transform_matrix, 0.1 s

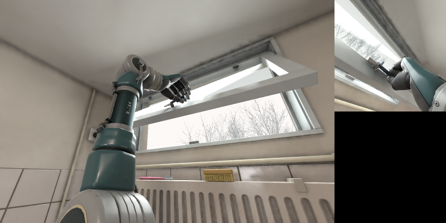R 281 -484 2000, -24 -87 -44, -7 -43 90, 0, tips 16 50 121, 22 58 126, 5 55 125, -12 51 122, -27 53 110. Camera 95 -81 1744, 48 -76 43, -85 -53 0
matrix: 0.969 -0.065 -0.240 0.281 -0.244 -0.433 -0.868 -0.484 -0.047 0.899 -0.435 2.000; gripper: 0.000; thumb: 0.016 0.050 0.121; index: 0.022 0.058 0.126; middle: 0.005 0.055 0.125; ring: -0.012 0.051 0.122; little: -0.027 0.053 0.110

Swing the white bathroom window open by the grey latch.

matrix: 0.969 -0.066 -0.239 0.280 -0.244 -0.431 -0.869 -0.477 -0.046 0.900 -0.434 2.003; thumb: 0.016 0.049 0.121; index: 0.022 0.059 0.126; middle: 0.005 0.056 0.125; ring: -0.012 0.052 0.122; little: -0.027 0.054 0.110
